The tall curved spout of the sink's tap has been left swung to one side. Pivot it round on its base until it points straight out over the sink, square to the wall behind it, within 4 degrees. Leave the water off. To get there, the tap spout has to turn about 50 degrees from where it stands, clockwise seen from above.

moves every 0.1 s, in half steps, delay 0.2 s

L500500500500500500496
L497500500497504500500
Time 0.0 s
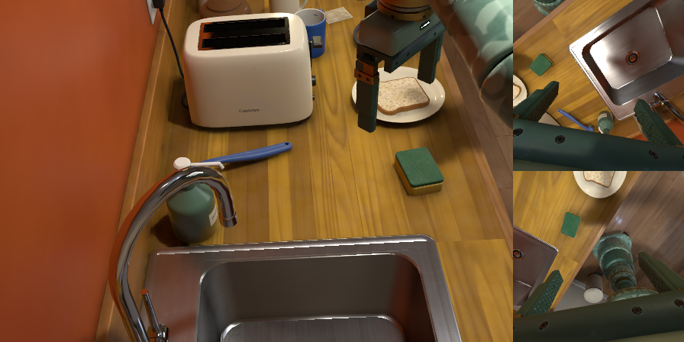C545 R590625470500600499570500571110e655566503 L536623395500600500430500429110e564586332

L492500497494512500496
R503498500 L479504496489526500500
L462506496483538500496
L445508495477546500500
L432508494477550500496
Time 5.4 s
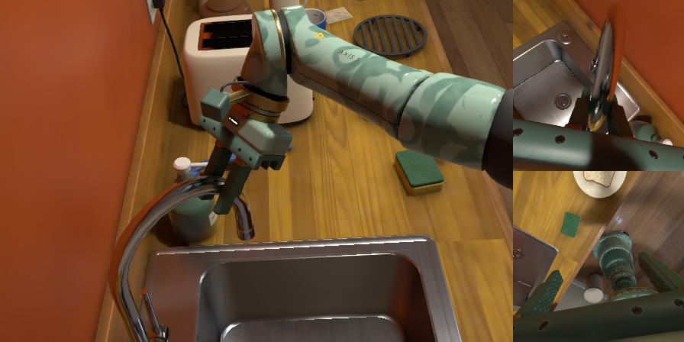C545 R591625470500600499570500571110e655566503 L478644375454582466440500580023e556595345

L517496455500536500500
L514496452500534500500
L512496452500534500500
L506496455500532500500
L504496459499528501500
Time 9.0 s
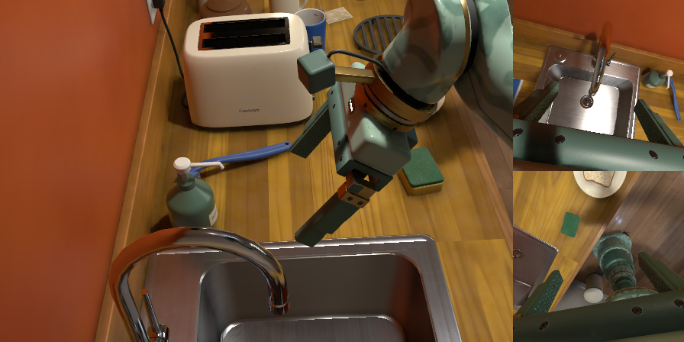C545 R590625470500600499570500571110e655566503 L505616353442582500500500600110e585603310

hold
hold
hold
hold
hold
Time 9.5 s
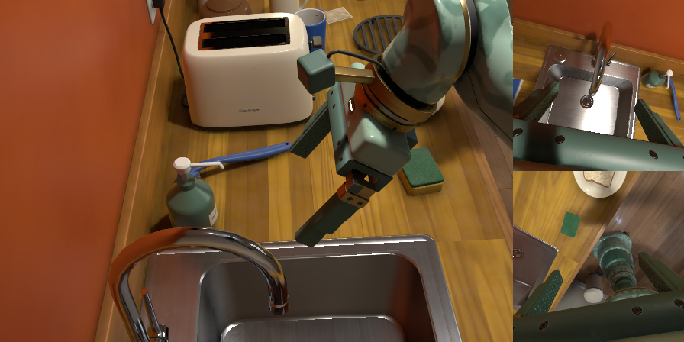C545 R590625470500600499570500571110e655566503 L505616353443582500500500600110e585603310

done
